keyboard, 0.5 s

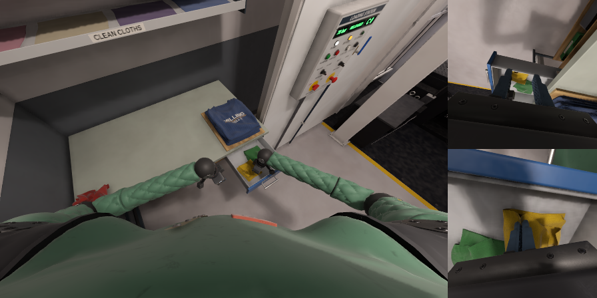R 222 950 407, -6 100 -2, -59 -5 -80, 2. L -14 768 302, 32 93 20, -53 0 85, 40. Base. Head 0 58. Camera 1664, 0 85 52, 100 0 0

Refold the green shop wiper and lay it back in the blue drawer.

R> a1 f1 s3 z30
